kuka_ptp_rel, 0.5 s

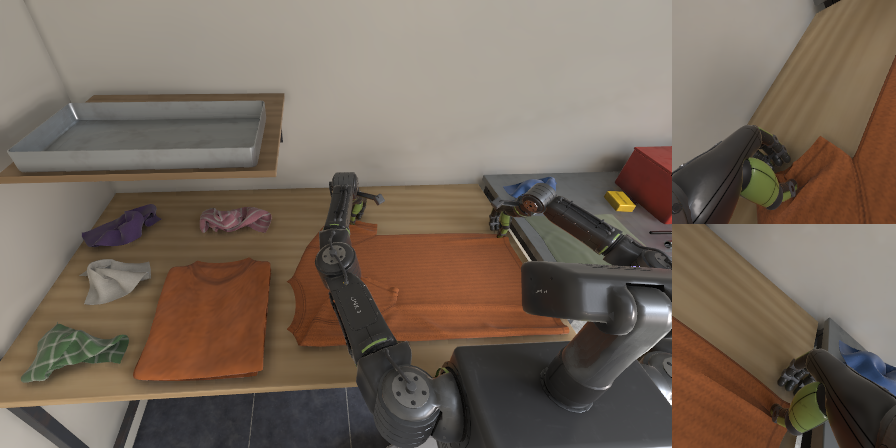R joints 86 39 -78 76 64 -71 38, 640 -232 15, -5 0 -100, 100 0 -5, 26, tips 15 27 124, 21 67 125, 4 68 125, -12 65 122, -27 67 110. L joints 88 19 -75 32 84 -62 -21, 722 221 15, 1 8 -100, -88 48 3, 24, tips 15 -28 124, 21 -66 124, 4 -69 125, -12 -66 122, -28 -67 109. Torso joints 233. Base. Camera -200 354 777, 76 -6 -65, -6 -100 1

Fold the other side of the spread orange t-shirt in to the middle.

R: PTP_REL {A1 0.04, A2 0.16, A3 0.01, A4 0.34, A5 -0.04, A6 -0.08, A7 0.17}
R: GRIP(19.8)
R: SET_thumb({thumb_x -0.4, thumb_y -2.6, thumb_z 1.3})
R: SET_index({index_x 0.0, index_y -0.6, index_z 0.6})
R: SET_middle({middle_x 0.0, middle_y -1.1, middle_z 0.2})
R: SET_ring({ring_x 0.0, ring_y 0.4, ring_z 0.0})
R: SET_little({little_x -0.1, little_y 0.6, little_z 0.0})
L: PTP_REL {A1 0.00, A2 0.33, A3 -0.06, A4 0.66, A5 -0.09, A6 -0.02, A7 0.38}
L: GRIP(6.9)
L: SET_thumb({thumb_x 0.7, thumb_y -7.9, thumb_z -1.7})
L: SET_index({index_x -0.2, index_y 4.8, index_z -0.5})
L: SET_middle({middle_x 0.0, middle_y 2.9, middle_z -0.7})
L: SET_ring({ring_x 0.0, ring_y 1.6, ring_z 0.0})
L: SET_little({little_x -0.1, little_y 2.0, little_z 0.0})
